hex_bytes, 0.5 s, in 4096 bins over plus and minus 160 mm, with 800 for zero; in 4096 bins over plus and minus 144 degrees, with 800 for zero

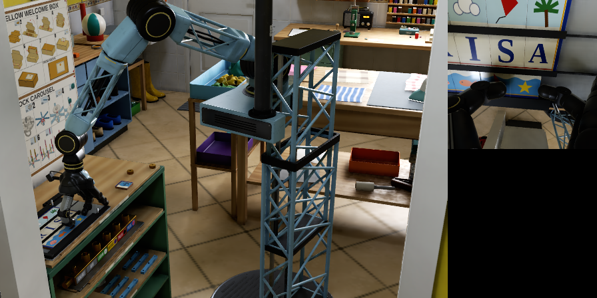R -489 948 1625, -2 100 -5, 34 6 94, 49, tips 0 -37 158, 30 122 159, 0 35 161, -30 123 159. Base. Camera 978, 0 40 92, 100 1 0

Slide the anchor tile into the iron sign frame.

7FA85B6B37FF7FA7D6AE38008008008007F580C800800800800800800800800800
